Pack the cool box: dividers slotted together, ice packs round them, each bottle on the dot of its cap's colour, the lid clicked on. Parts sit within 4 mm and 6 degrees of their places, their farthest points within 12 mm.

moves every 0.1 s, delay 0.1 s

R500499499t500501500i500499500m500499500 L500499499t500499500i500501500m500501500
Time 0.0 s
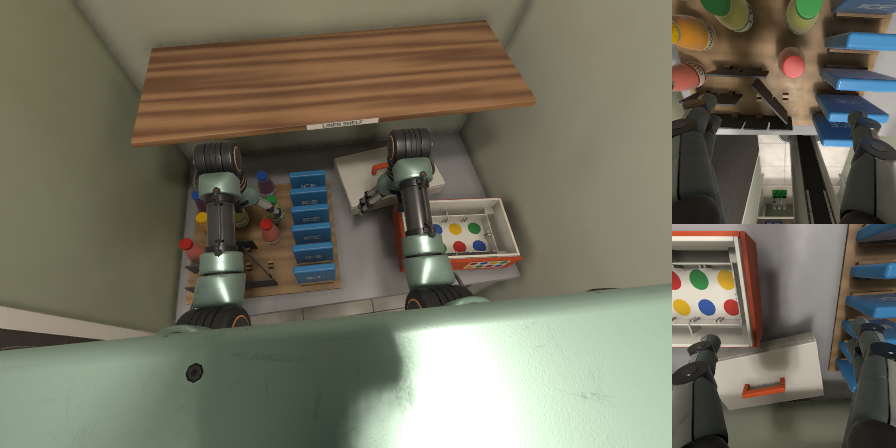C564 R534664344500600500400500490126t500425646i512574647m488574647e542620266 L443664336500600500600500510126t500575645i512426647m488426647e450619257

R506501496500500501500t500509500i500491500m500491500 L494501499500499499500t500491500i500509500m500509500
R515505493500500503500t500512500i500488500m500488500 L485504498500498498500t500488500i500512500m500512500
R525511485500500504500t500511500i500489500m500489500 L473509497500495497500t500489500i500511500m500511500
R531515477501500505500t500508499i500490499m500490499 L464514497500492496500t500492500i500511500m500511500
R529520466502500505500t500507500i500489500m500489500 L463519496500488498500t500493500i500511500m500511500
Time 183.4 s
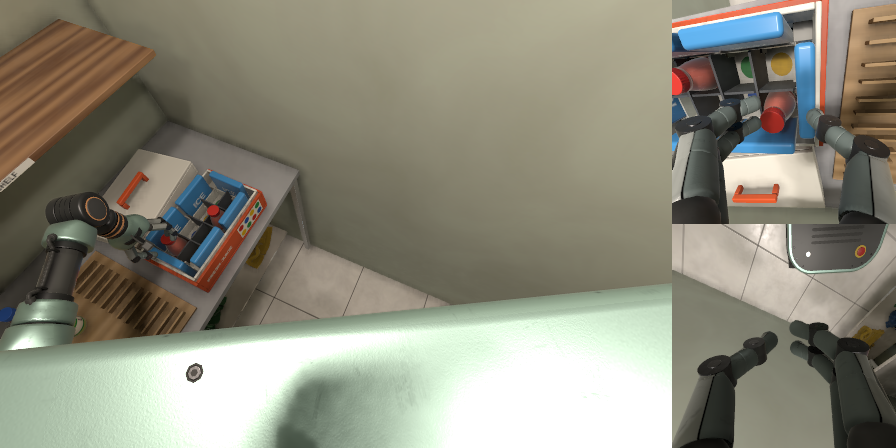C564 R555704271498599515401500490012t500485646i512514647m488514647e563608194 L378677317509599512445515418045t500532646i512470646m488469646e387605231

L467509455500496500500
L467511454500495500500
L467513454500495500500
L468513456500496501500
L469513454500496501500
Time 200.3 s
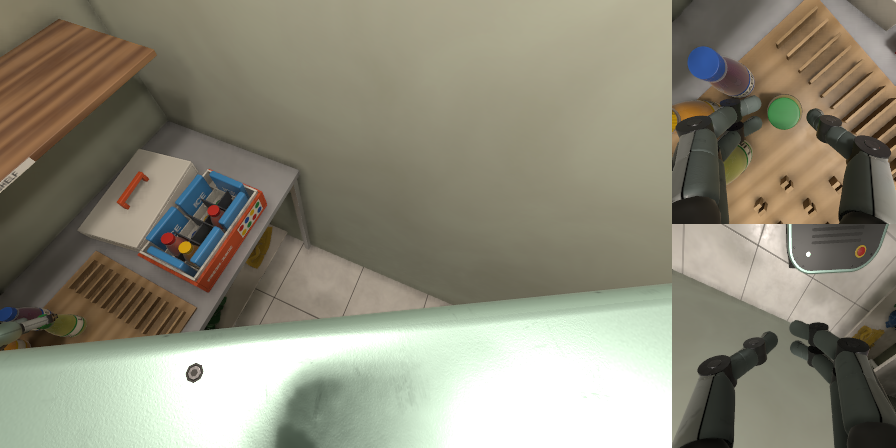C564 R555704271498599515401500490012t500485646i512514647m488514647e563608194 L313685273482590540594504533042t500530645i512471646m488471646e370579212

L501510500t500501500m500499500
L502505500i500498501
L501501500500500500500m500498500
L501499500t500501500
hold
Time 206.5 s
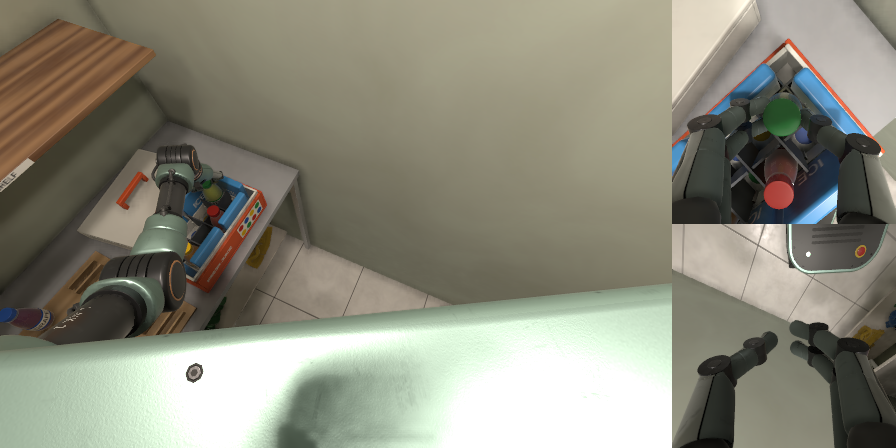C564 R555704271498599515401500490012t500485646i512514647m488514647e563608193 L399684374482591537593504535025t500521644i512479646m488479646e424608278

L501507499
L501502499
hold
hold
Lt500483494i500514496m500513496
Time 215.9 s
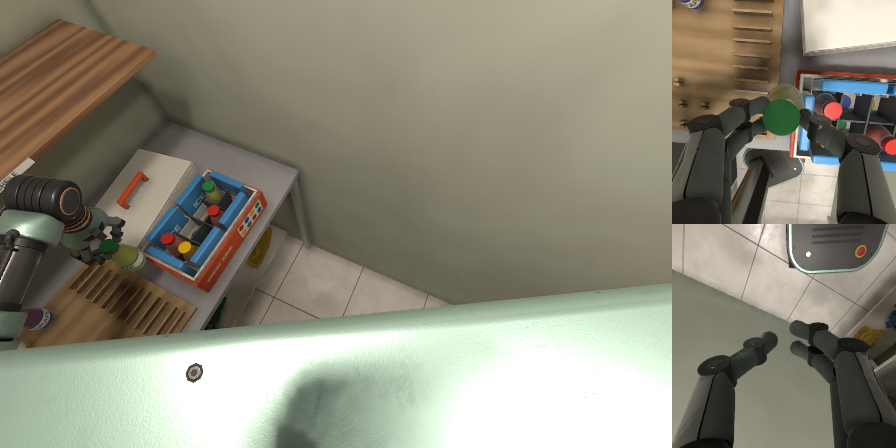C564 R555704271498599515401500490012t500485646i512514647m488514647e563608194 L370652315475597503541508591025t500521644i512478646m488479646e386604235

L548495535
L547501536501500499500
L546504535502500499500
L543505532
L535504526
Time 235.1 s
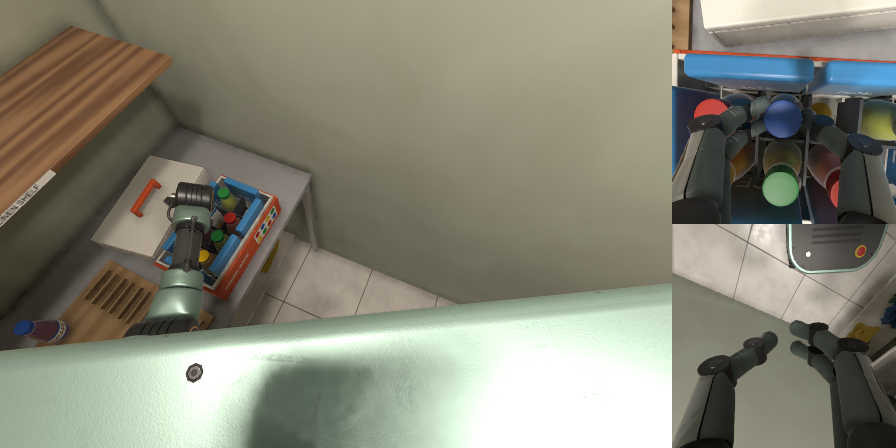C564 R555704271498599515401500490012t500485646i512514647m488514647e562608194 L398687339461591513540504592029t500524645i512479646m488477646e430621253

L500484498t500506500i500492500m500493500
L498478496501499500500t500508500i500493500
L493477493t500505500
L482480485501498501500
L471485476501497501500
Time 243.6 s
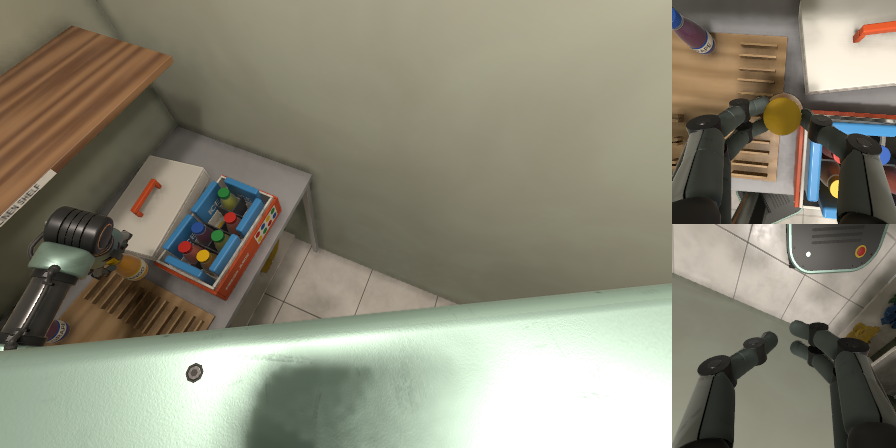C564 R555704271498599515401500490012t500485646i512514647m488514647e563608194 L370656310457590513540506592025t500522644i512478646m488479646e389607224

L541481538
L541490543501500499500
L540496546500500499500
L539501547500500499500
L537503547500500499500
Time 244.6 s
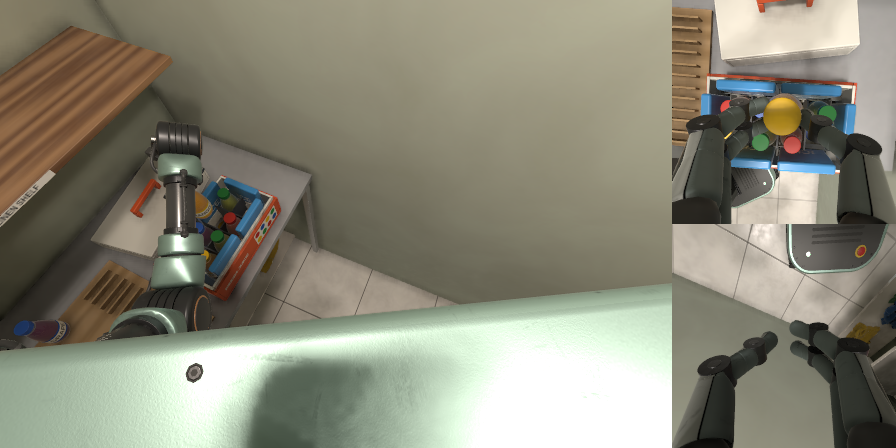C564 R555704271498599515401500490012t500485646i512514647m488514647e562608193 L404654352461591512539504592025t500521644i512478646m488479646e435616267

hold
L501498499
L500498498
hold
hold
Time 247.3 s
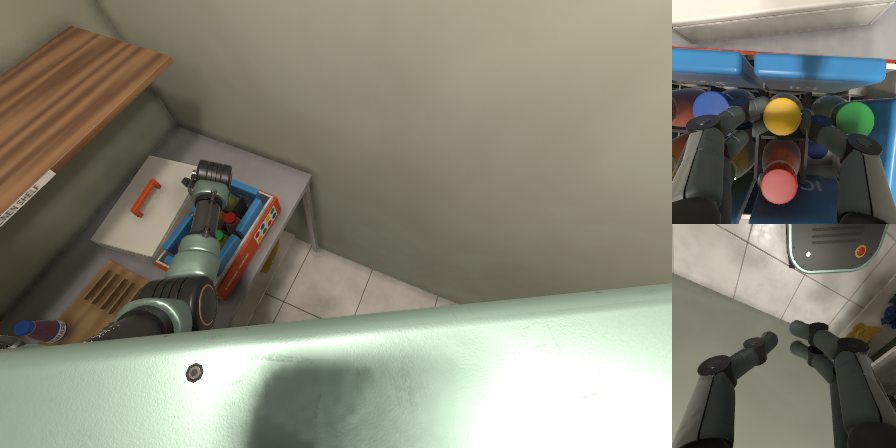C564 R555705271498599515401500490012t500485646i512514647m488514647e562608194 L405687354461591513539504592026t500522644i512478646m488479646e436615269

L500498498t500502500i500497500m500497500
L500492499t500503500i500496500m500496500
L499484499t500506500i500494500m500492500
L497478498t500507500
L494478494t500505500i500496500
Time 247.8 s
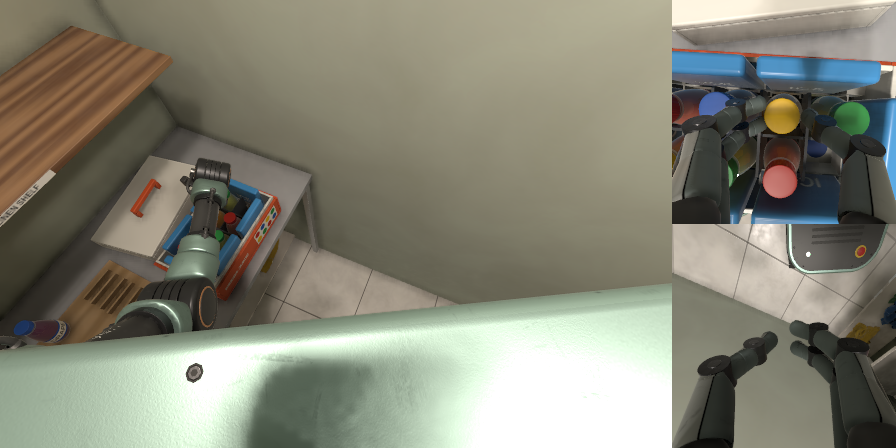C564 R555704271498599515401500490012t500485646i512514647m488514647e562608193 L405683353461591513539504592038t500528645i512473646m488473646e436616267

L484480486t500502501
L474484478
L463490470t500500501i500499501
L457494465
L454499462
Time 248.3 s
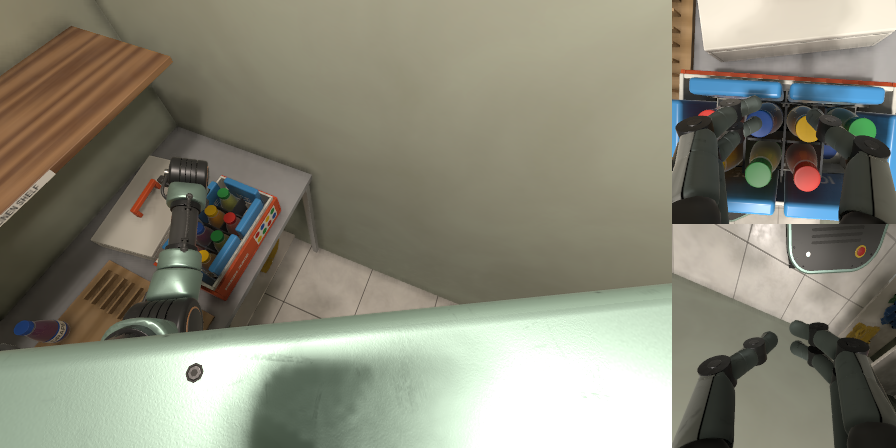C564 R555704271498599515401500490012t500485646i512514647m488514647e562608193 L393675344461591513539504592045t500531645i512469646m488470646e424620255

L456501461500501500500
L458504461
L458506460
L459508461501500501500
L459510459
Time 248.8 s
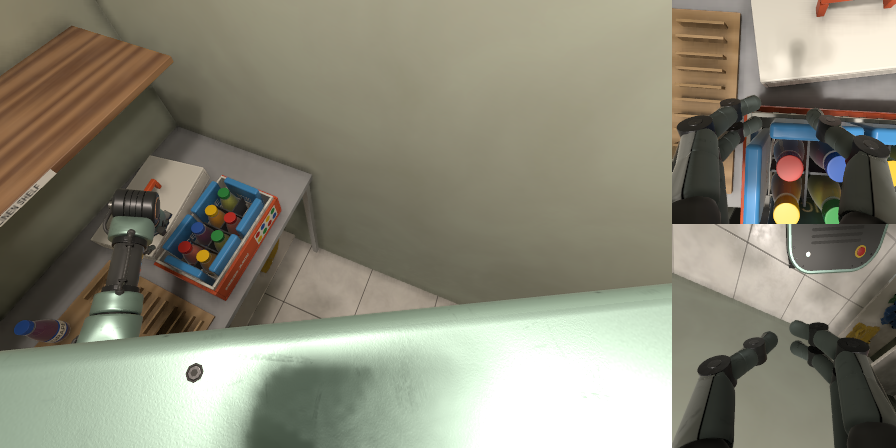C564 R555704271498599515401500490012t500485646i512514647m488514647e563608194 L371677324461591514540504591045t500531646i512469647m488470646e404616236

L462511459
L461511458501500501500
L462510458
L463510456501500501500
L465509456500500502500
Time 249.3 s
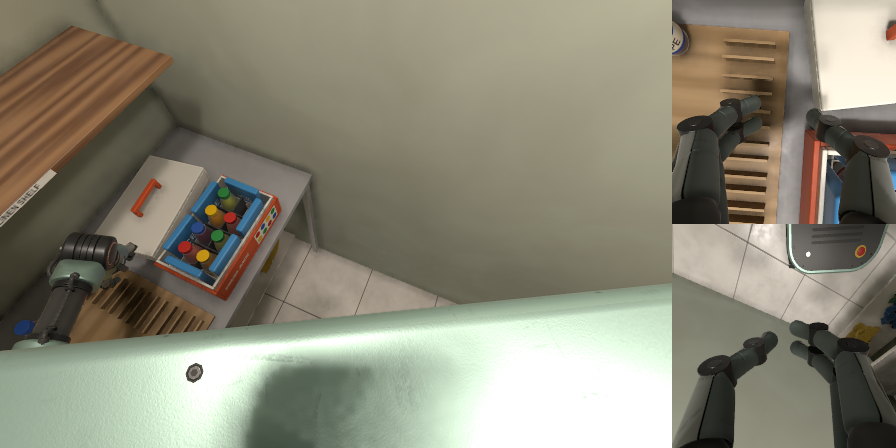C564 R555704271498599515401500490012t500485646i512514647m488514647e563608194 L351683303460590515540503591045t500531646i512469647m488470646e387604219

L465508456500500502500
L465507456501500502500
L465506456
L465505456
L463504458500499501500
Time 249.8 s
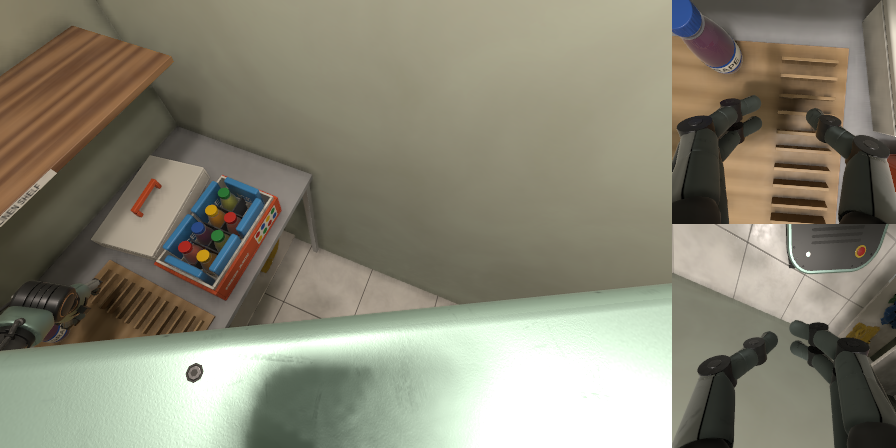C564 R555704271498599515401500490012t500485646i512514647m488514647e563608194 L332688281457589516540503591045t500531646i512469647m488470646e376588209

L459503462500500501500
L457500471
L457494486499501499500
L461491500
L469488511499501499500
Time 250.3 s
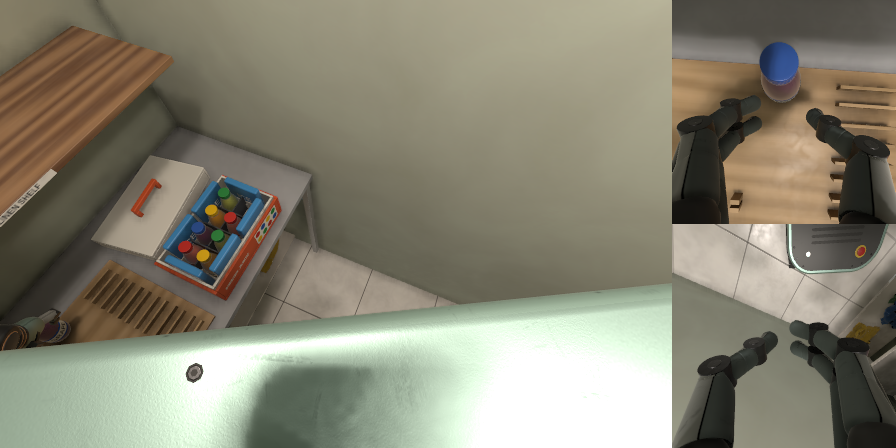C564 R555704272498599515401500490012t500485646i512514647m488514647e563608194 L310688267458589516541503591045t500531646i512469647m488470646e372583212

L479490512498501498500
L489492509499501499500
hold
hold
hold
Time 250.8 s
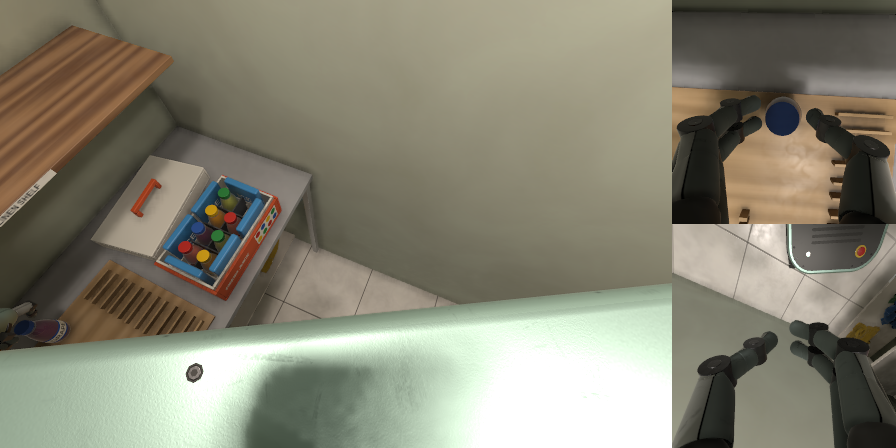C564 R555704271498599515401500490012t500485646i512514647m488514647e563608194 L303685271460590515542503591045t500531646i512469647m488470646e372585216

hold
hold
L502499501
hold
hold
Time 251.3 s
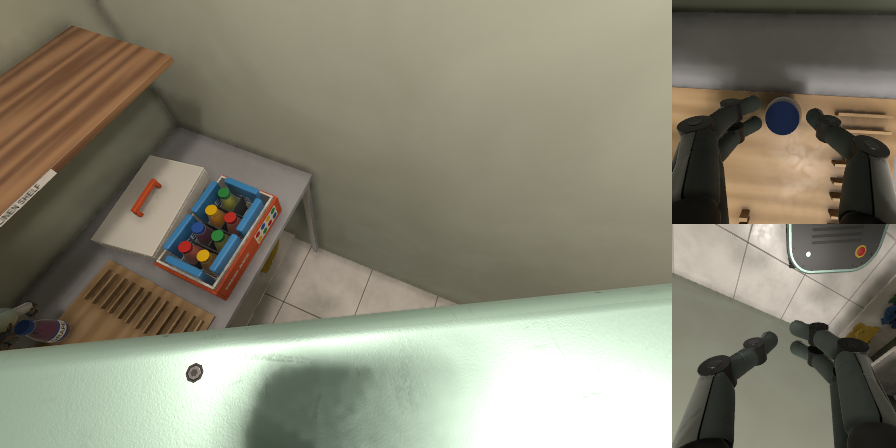C564 R555704271498599515401500490012t500485646i512514647m488514647e563608194 L303685271459590516542503591045t500531646i512469647m488470646e372585216

hold
L502502499t500498499i500502499m500501500
L503505499t500494499i500505499m500504500
L503506499t500498499i500502499m500501500
L502505500t500501500i500500501
Li500499501
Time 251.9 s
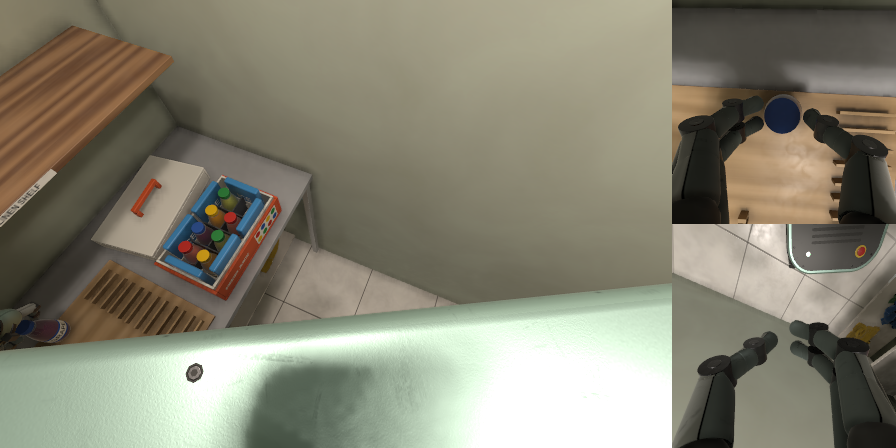C564 R555704271498599515401500490012t500485646i512514647m488514647e563608194 L303687271459590515542503591039t500528645i512472646m488472646e373587217

Lt500502501
hold
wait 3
L500498500
hold
hold
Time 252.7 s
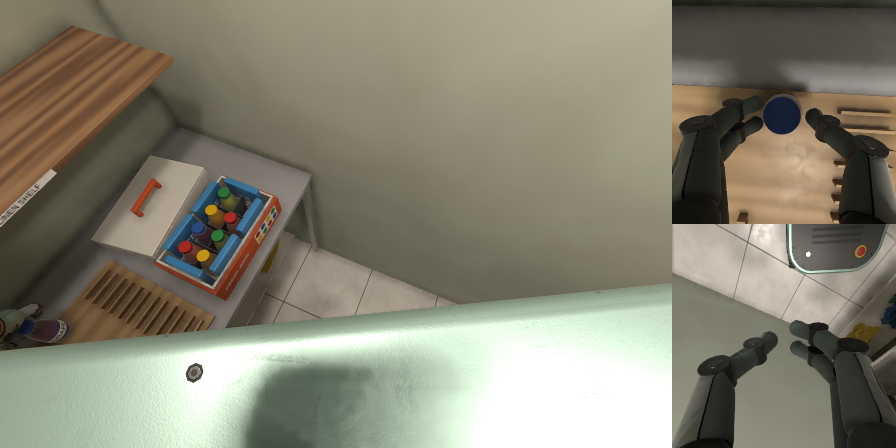C564 R555704271498599515401500490012t500485646i512514647m488514647e563608194 L303688271459590515542503591042t500531646i512471647m488471646e374588217

hold
L501500500t500491500i500506500m500507501
Lt500488500m500511501
Lt500495500i500506500
Li500506500
Lt500497499i500502499m500503499
Lt500483494i500509497m500511496
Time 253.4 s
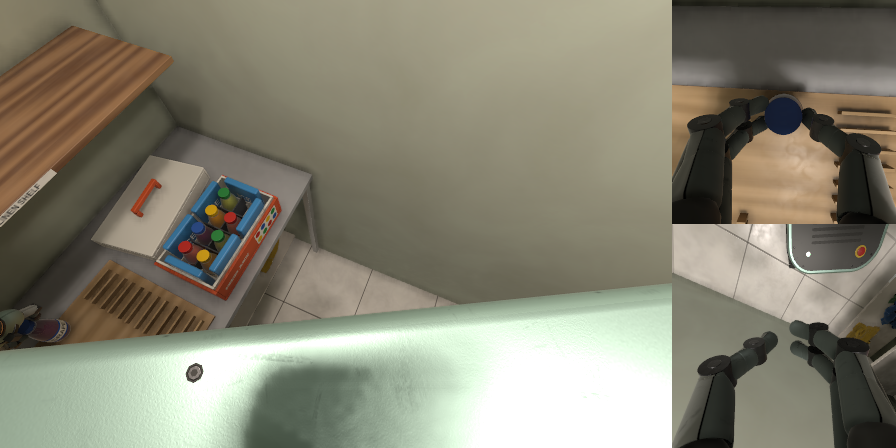C564 R555704271498599515401500490012t500485646i512514647m488514647e563608194 L303688270459590515542503591030t500525646i512478647m488478648e374588217

Lt500471487i500517493m500519492
Lt500465482i500524490m500526488
L503495499t500472487i500520492m500523491
L505492499500501501500t500476490i500518493m500521492
L512492500501503504500t500475489i500519493m500522492
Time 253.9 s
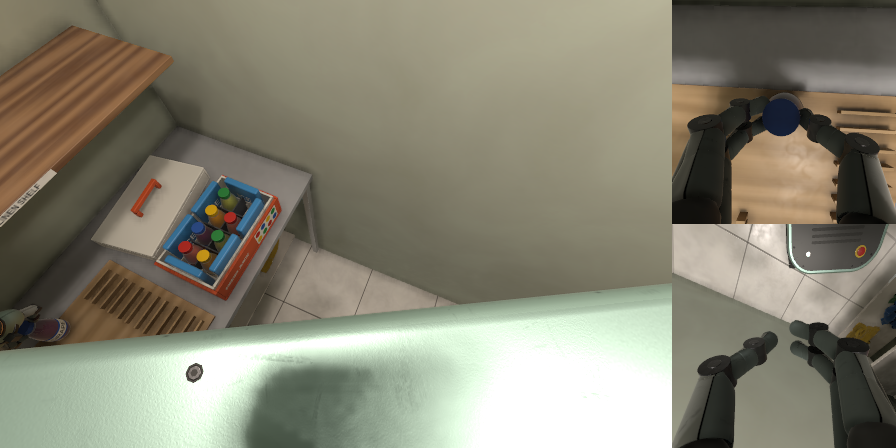C564 R555704271498599515401500490012t500485646i512514647m488514647e563608194 L304687270459590515542504591026t500521645i512478646m488478647e373586216

L522494502501504505500
L530492507500507504500
L532488515499510503500t500471486i500522491m500525490
L535485524498513501500t500468484i500525490m500527488
L537482532497515500500t500467483i500526489m500528488
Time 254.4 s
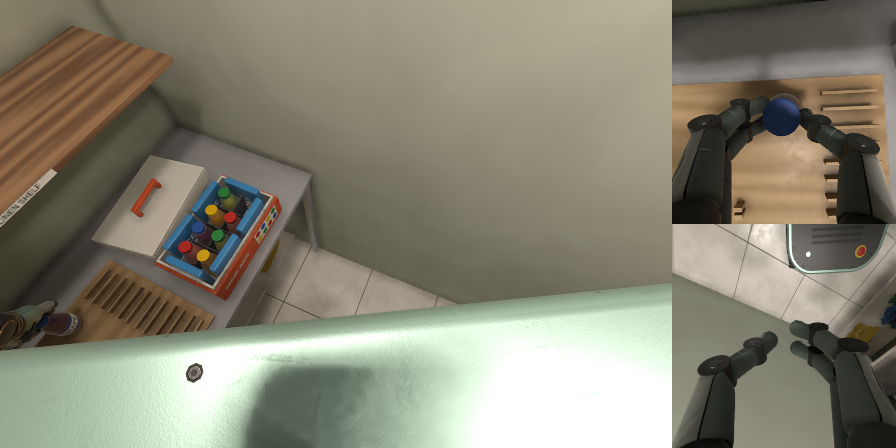C564 R555704272498599515401500490012t500485646i512514647m488514647e563608194 L318683276456587521554507584025t500521645i512478646m488478647e370579210

L539481539496518499500
L539482540496519498500
L540481540497520497500
L540481538498520496500
L538480533498520497500
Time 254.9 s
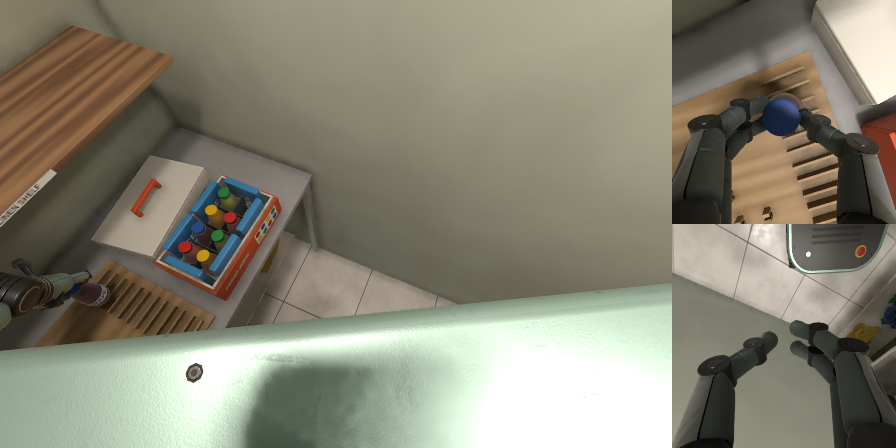C564 R555704271498599515401500490012t500485646i512514647m488514647e563608194 L337674296468590529579509561025t500521645i512478646m488478647e369578213

L539479532498520497500
L538478528498520497500
L539477527498521497500
L538475524498521499500
L539474522499521499500
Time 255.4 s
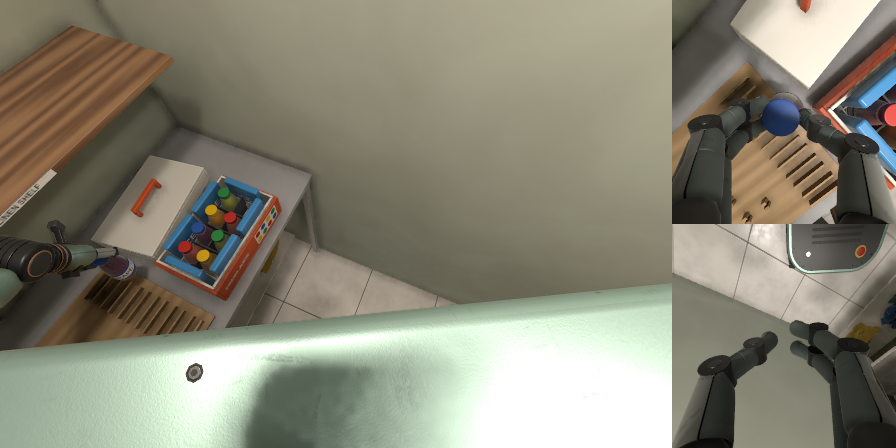C564 R555704271498599515401500490012t500485646i512514647m488514647e563608194 L357663311483593534596507528025t500521645i512478646m488478647e368579217

L538474519499520499500
L536475516499520499500
L536477514500520499500
L537480514501521499500
L537484514501521499500
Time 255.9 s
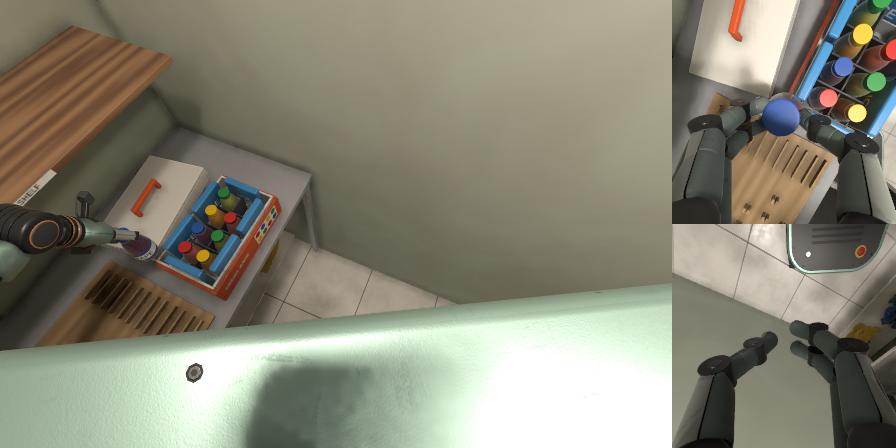C564 R555704271498599515401500490012t500485646i512514647m488514647e563608194 L376652319497593537600506492025t500521645i512478646m488478647e369581221

L538487513501521499500
L538489512501521499500
L538490511501521499500
L537491510501521499500t500468484
L535492509500520499500
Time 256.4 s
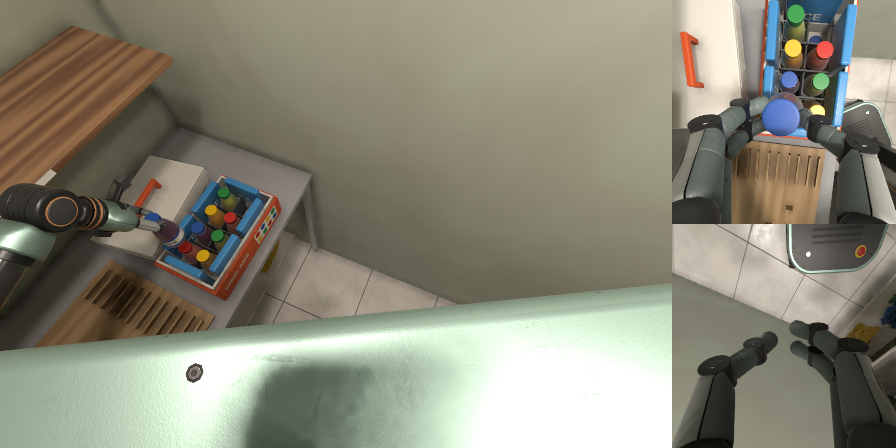C564 R555704271498599515401500490012t500485646i512514647m488514647e563608194 L395647326513592536590505456025t500521645i512478646m488478647e378596226

L534491508500520499500
L534491507501520499500
L534491506501520499500
L534491506500520499500
L533490506500521499500
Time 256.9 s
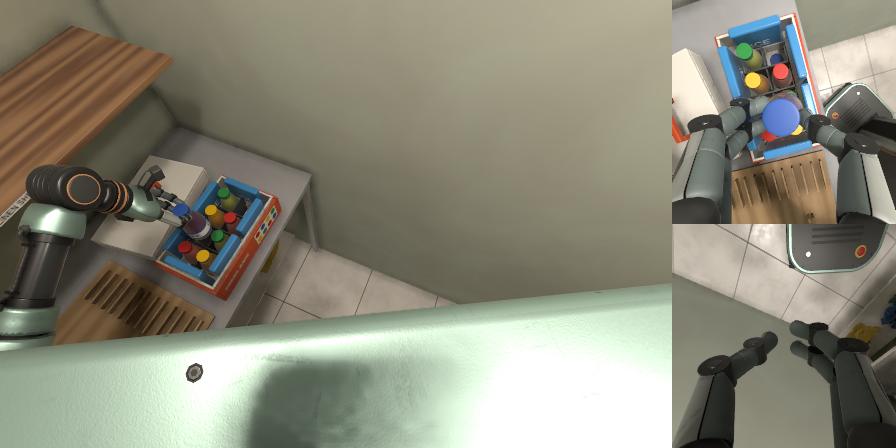C564 R555704271498599515401500490012t500485646i512514647m488514647e563608194 L412643330526592530569504428025t500521645i512478646m488478647e391608235

L533490506500521499500
L531491505500520499500
L529491504500518499500
L524492503501515500500
L517494501501511500500
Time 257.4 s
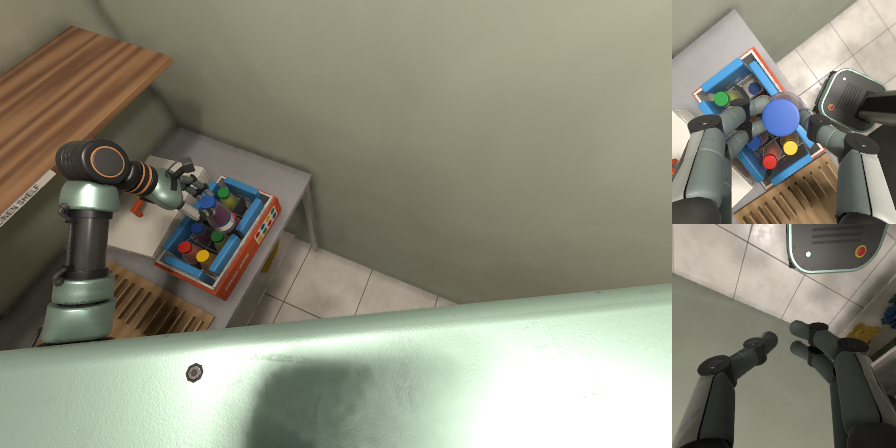C564 R555704271498599515401500490012t500485646i512514647m488514647e563608194 L427639332536591520541503409025t500521645i512478646m488478647e405615247

L509496500500506500500
hold
hold
hold
hold
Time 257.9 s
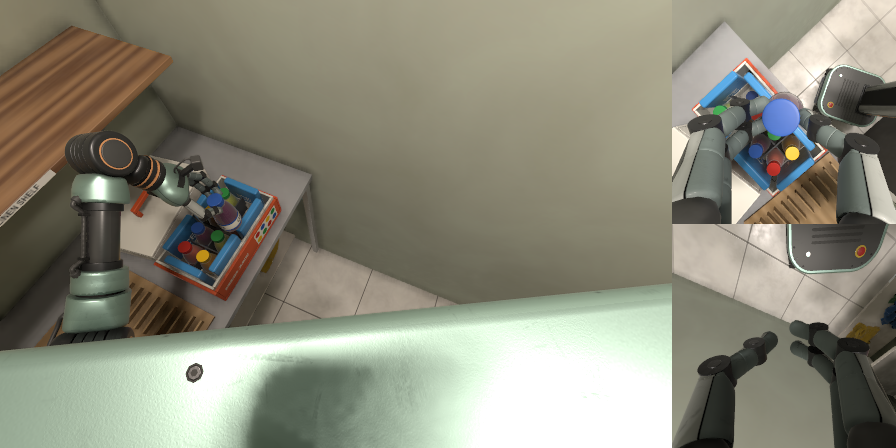C564 R555704271498599515401500490012t500485646i512514647m488514647e563608194 L429639332537591518536503407025t500521645i512478646m488478647e408616249

hold
L501499498
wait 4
L502499500
hold
hold
hold
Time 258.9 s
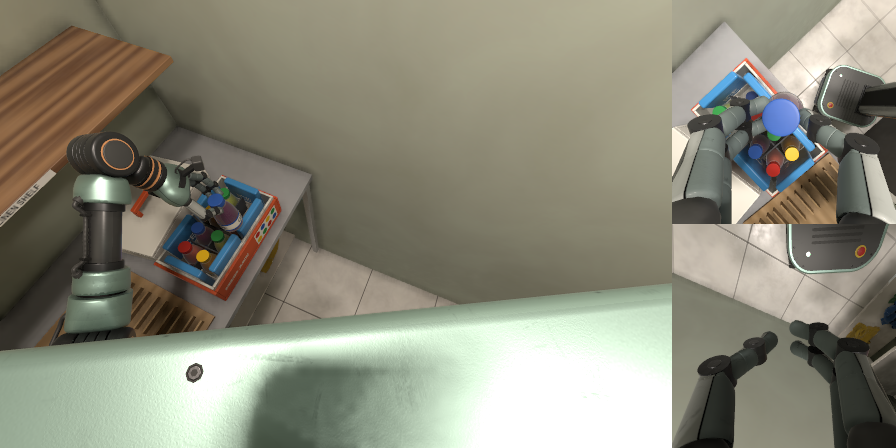C564 R555704271498599515401500490012t500485646i512514647m488514647e563608194 L430639333537591518536503407025t500521645i512478646m488478647e408616249

B501500500
B509500500
L500498499 B524500501
Lt500469485m500528487 B540499502
B551499503
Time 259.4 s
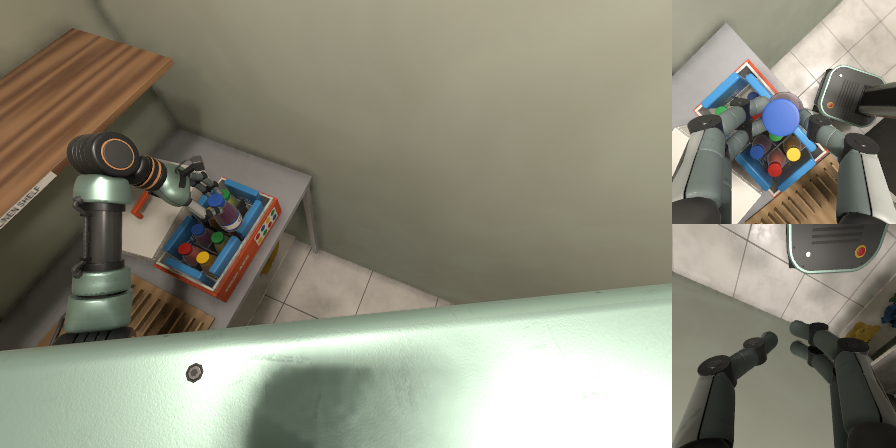C563 R555704273498599516401500490012t500485646i512514647m488514647e562608200 L430638334537591519536504407025t500521645i512478646m488478647e408617255

B554499502
B550499502
B537499502
B521500501
hold
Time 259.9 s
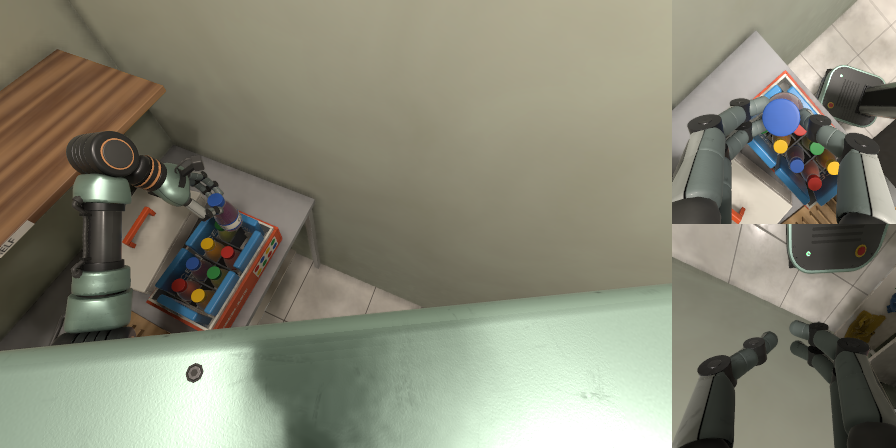C564 R555704269498599514401500490012t500485646i512514647m488514647e563607190 L430640331537591517536502407025t500521645i512478646m488479647e408616245

hold
L501497495501500500500
hold
hold
L500501505
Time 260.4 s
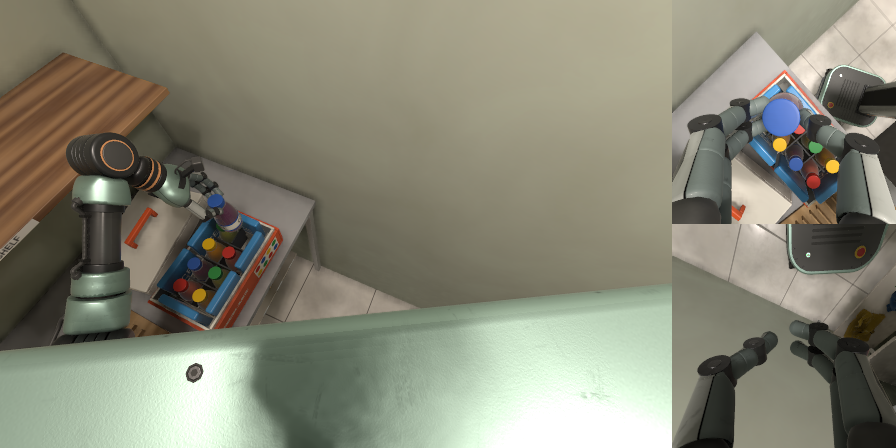C564 R555704272498599515401500490012t500485646i512514647m488514647e563608196 L430639333537591518536504407025t500521645i512478646m488479647e408617251

hold
hold
hold
hold
R501500500
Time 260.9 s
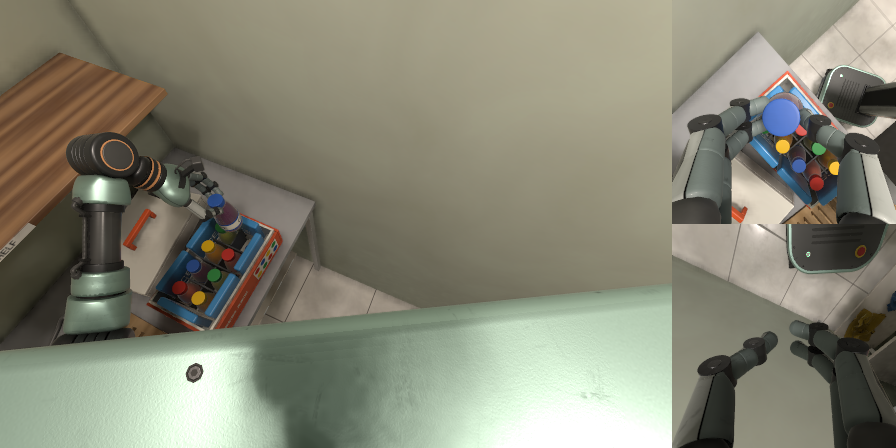C564 R555704271498599515401500490012t500485646i512514647m488514647e563608194 L430639332537591518536504407025t500521645i512478646m488479647e408616249

R500506501e500506501 L501505501e500506501
R500514500e500514500 L501513501e500514501
R500522499e500521500 L500521499e500521500
R501526499e500524501 L500525498e500523499
R501526499e500524502 L500525498e501523498
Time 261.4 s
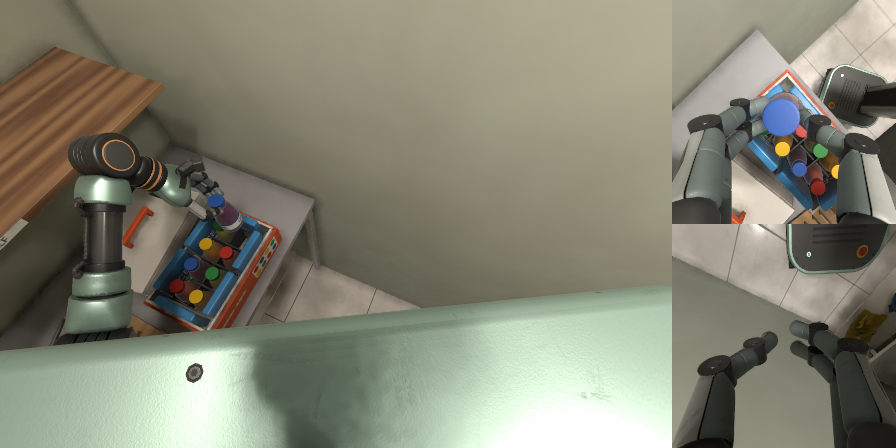C564 R555705271498599515401500490012t500485646i512514647m488514647e563609194 L430640332537591518536503407025t500521645i512478646m488479647e408618248

R501522499e500522501 L501522499e500522500
R500516499e500520498 L501515499e499520502
R500509499e500514497 L501508499e498515502
hold
hold
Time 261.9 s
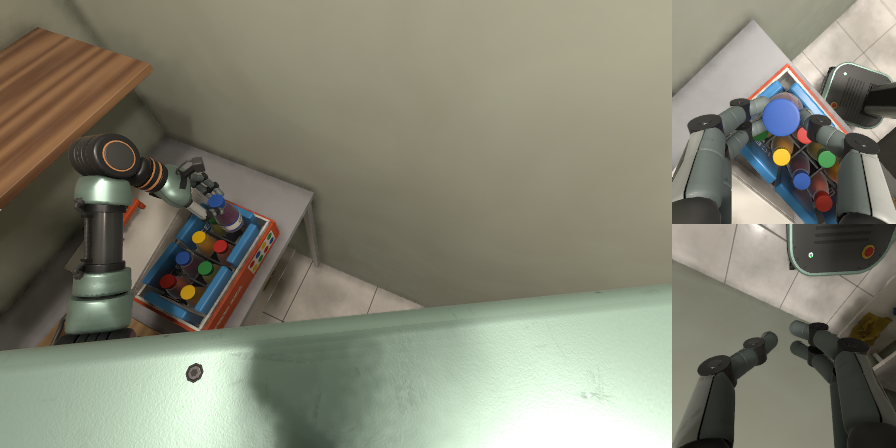C564 R555704271498599515401500490012t500485646i512514647m488514647e563608193 L430639332537591518536504407025t500521645i512478646m488479647e408616249

hold
hold
L501508498
L502520498
L502535498
